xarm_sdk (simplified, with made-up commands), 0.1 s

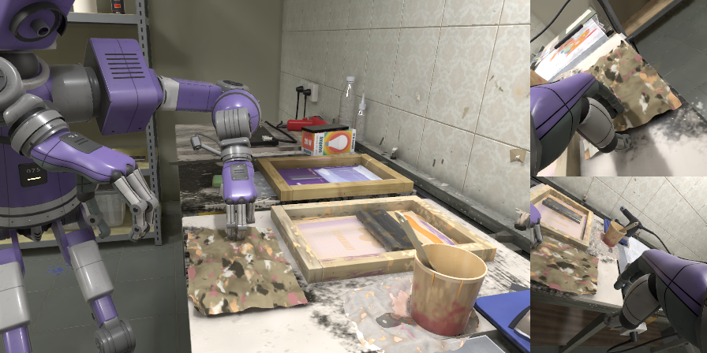R 512 41 145, 13 12 -98, 70 69 18, 41, tips 16 18 125, 21 75 126, 4 75 125, -12 76 122. L 403 291 16, 0 0 -100, -90 43 0, 35, tips 15 -22 124, 23 -72 126, 6 -72 125, -10 -41 66. Camera 986 -98 387, -73 59 -34, 62 79 3
right.set_servo_cartesian([512.3, 41.2, 145.1, 169.6, 0.3, 134.7])
right.set_gripper_position(367)
right.move_thumb(15.6, 18.5, 124.8)
right.move_index(21.0, 75.1, 125.7)
right.move_middle(4.1, 74.8, 125.3)
right.move_ring(-12.4, 75.6, 121.8)
left.set_servo_cartesian([402.8, 291.4, 15.8, 179.9, -0.1, -115.4])
left.set_gripper_position(308)
left.move_thumb(14.7, -22.0, 124.1)
left.move_index(23.3, -71.7, 125.5)
left.move_middle(6.2, -71.8, 125.4)
left.move_ring(-10.4, -40.5, 65.9)

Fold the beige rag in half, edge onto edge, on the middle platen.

right.set_servo_cartesian([512.3, 41.4, 144.9, 169.6, 0.3, 134.7])
right.set_gripper_position(366)
right.move_thumb(15.4, 18.2, 124.8)
right.move_index(21.0, 75.3, 125.7)
right.move_middle(4.1, 75.0, 125.4)
right.move_ring(-12.4, 75.5, 121.7)
left.set_servo_cartesian([402.9, 291.3, 12.4, 179.9, -0.1, -115.4])
left.set_gripper_position(310)
left.move_thumb(14.8, -21.7, 124.2)
left.move_index(23.3, -71.8, 125.5)
left.move_middle(6.2, -71.9, 125.3)
left.move_ring(-10.4, -40.5, 66.0)
